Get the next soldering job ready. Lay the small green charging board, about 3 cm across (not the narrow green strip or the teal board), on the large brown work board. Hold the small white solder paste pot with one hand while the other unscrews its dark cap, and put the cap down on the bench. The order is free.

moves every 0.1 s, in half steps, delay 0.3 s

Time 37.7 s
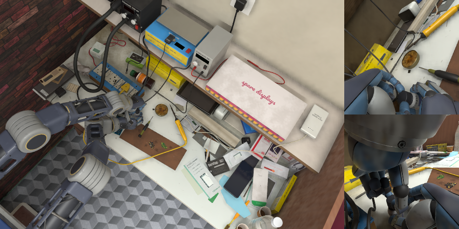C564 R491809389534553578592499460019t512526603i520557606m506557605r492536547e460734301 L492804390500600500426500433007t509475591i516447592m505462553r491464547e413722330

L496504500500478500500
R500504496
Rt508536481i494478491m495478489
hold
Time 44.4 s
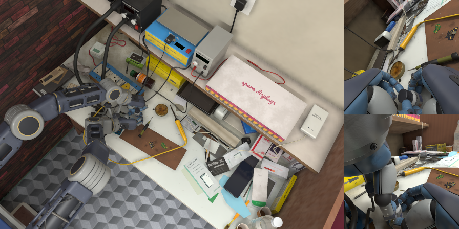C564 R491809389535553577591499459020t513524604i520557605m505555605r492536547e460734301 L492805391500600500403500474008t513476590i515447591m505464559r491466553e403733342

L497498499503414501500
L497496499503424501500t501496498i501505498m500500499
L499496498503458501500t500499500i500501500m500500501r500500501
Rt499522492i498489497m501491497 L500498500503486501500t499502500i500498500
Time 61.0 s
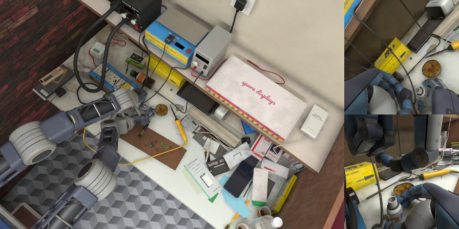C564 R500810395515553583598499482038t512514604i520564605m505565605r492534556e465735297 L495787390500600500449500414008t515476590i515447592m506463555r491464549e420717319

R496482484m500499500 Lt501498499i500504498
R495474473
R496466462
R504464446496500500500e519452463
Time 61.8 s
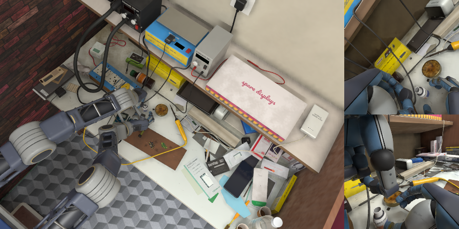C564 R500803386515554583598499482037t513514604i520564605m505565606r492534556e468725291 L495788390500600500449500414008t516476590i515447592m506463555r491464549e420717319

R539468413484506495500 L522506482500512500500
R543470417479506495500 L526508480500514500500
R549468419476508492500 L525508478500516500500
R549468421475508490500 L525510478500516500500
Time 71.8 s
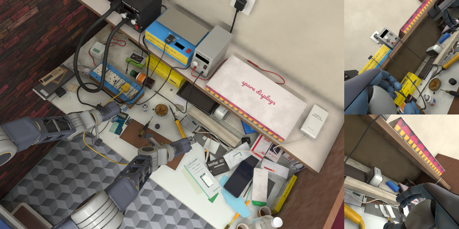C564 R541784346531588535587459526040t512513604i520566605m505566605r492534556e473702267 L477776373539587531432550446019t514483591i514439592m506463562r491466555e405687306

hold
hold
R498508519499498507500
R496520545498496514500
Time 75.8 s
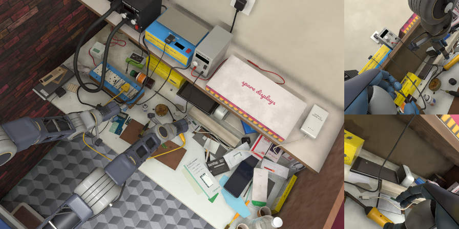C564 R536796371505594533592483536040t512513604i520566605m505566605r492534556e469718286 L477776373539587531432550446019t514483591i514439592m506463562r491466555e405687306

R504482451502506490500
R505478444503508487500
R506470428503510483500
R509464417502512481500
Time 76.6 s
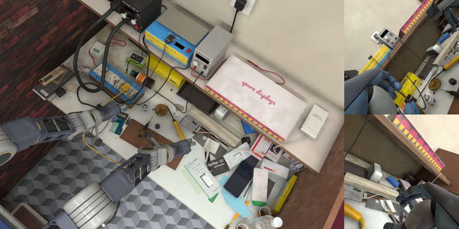C564 R541784343530590533590462522040t512513604i520566605m505566605r492534556e468700272 L477776373539587531432550446019t514483591i514439592m506463562r491466555e405687306

R502490481
hold
hold
hold
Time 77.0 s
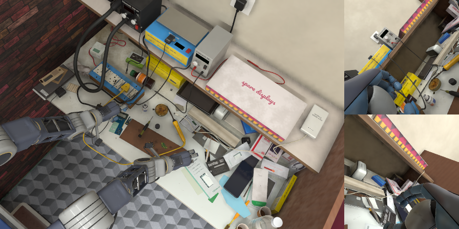C564 R542780332539587531587455517040t512513604i520566605m505566605r492534556e467694265 L477776373539587531432550446019t514483591i514439592m506463562r491466555e405687306

hold
hold
hold
hold
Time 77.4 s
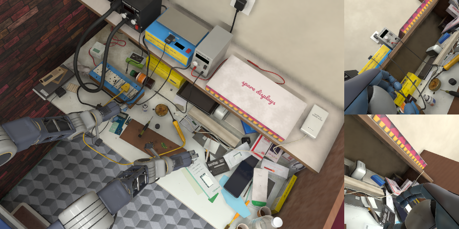C564 R542780332539587531588455517040t512513604i520566605m505566605r492534556e467694265 L477776372539587531432550446019t514483591i514439592m506463562r491466555e405687306

hold
hold
hold
hold
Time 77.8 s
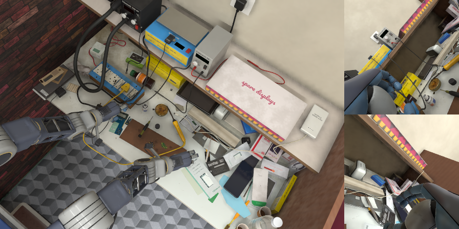C564 R542780332539587531588455517040t512513604i520566605m505566605r492534556e467694265 L477776372539587531432550446019t514483591i514439592m506463562r491466555e405687306

hold
hold
hold
hold
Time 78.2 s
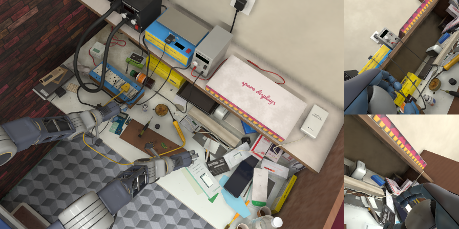C564 R542780332539587531588455517040t512513604i520566605m505566605r492534556e467694265 L477776372539587531432550446019t514483591i514439592m506463562r491466555e405687306

hold
hold
hold
hold
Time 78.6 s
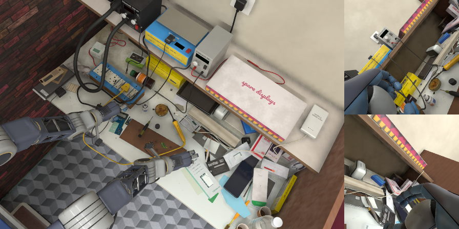C564 R542780332539587531588455517040t512513604i520566605m505566605r492534556e467694265 L477776372539587531432550446019t514483591i514439592m506463562r491466555e405687306

done
